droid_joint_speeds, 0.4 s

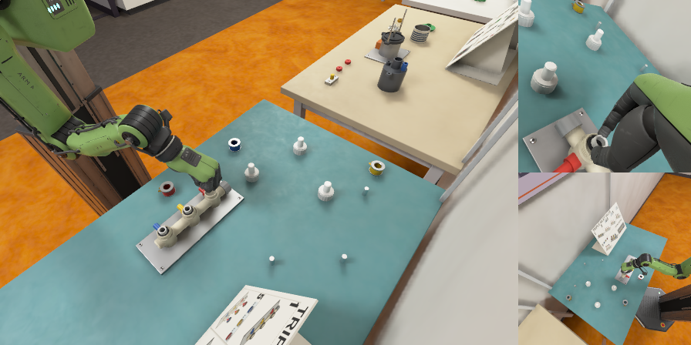R joints 0 -3 117 -81 -5, 469 -138 80, 0 0 -100, 100 6 0, 4, tips 15 32 124, 16 58 125, 6 44 64, -10 42 57. Torso joints 814. Base. Camera 741 -488 641, -22 59 -77, 95 31 -4

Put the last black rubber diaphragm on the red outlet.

[0.00, 0.01, -0.02, 0.04, 0.03, 1.00, 0.000, 0.000, 0.000, 0.000, 0.000, 0.000, 0.000, 0.000, 0.000, 0.000, 0.000, 0.000, 0.000, 0.000, 0.000, 0.000]
